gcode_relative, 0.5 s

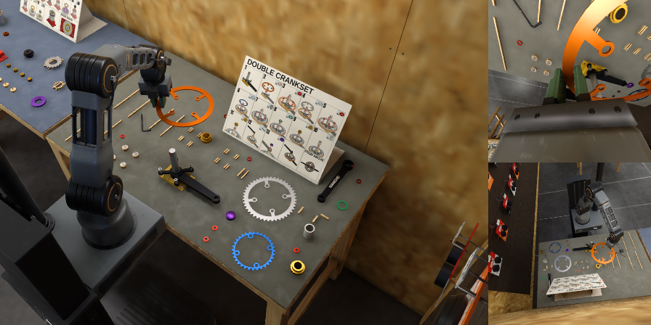R 473 161 211, 1 0 -100, 49 -87 0, 17. Base. Camera -281 -723 1273, 51 36 -78, 58 -82 0

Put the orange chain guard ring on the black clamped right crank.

G91 G1 X-69.5 Y-29.0 Z2.1 A-0.1 B0.0 C-25.2 S0.0
